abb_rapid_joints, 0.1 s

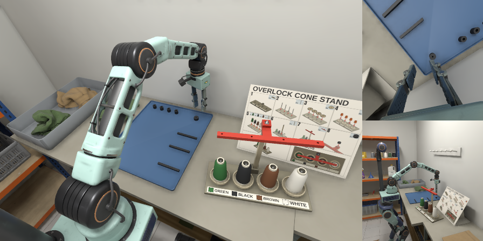R joints 6 50 -9 66 8 65 15, 646 -116 131, 0 0 -100, 50 87 -1, 42. Torso joints 352. Base. Camera -94 -318 757, 67 29 -68, 29 -95 -11
MoveAbsJ [5.5,50.2,-9.4,65.9,7.7,64.7,15.1], vmax, fine, tool0;
g_MoveTo 41.6;
Set_torso [351.9];
Set_base [0.0,0.0,0.0];

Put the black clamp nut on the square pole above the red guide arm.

MoveAbsJ [4.4,55.4,-7.7,62.3,6.9,62.7,12.2], vmax, fine, tool0;
